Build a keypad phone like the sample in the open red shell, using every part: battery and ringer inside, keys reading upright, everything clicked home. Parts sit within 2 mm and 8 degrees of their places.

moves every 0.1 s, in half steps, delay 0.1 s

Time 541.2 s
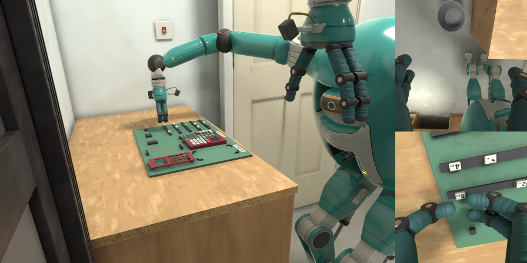C520 R460578512500600493520493402013t500484630i512515630m488514630e529502538 L550526359501600500469500595126t500575645i512426647m488426647e604481310

R500512500
R500506500
hold
R500502500
hold
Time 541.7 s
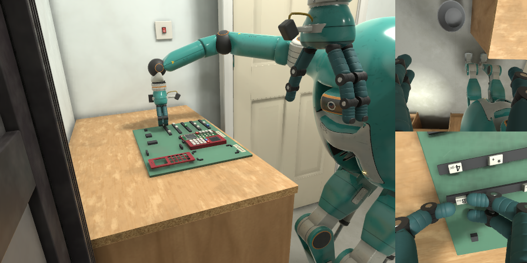C520 R460582512500600493520493402013t500484630i512515630m488514630e528504538 L550526359501600500469500595126t500575645i512426647m488426647e604481310

hold
Rt500504500i500496500m500496500
Rt500505500i500495500
Ri500495500m500495500
Rt500499500i500499500m500495500
Ri500500499m500495500
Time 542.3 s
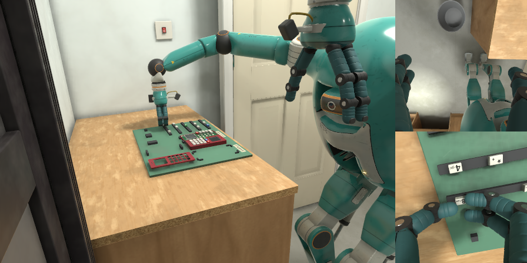C520 R460582512500600493520493402007t500487630i512512631m488510630e528504538 L550526359500600500469500595126t500575645i512426647m488426647e604481310

Rm500495500
Rt500501499i500499499m500501500
Rt500503498i500497499m500500499
R500498500t500504498i500496499m500500499
R500492500
